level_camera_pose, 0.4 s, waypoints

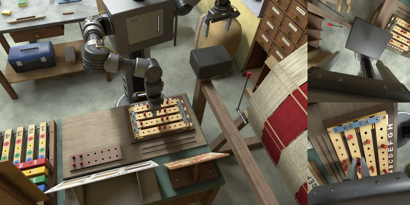R -19 1017 755, -1 100 0, -23 0 97, 12. L 295 734 1038, 0 100 0, -92 0 -40, 110. Base. Camera 1129, -1 78 63, 100 2 0
R495754439499600500477500597012 L574683509500600500408500460110 B500500500

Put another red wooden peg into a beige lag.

R513755452500600500476500597007 L574684510500600500408500460110
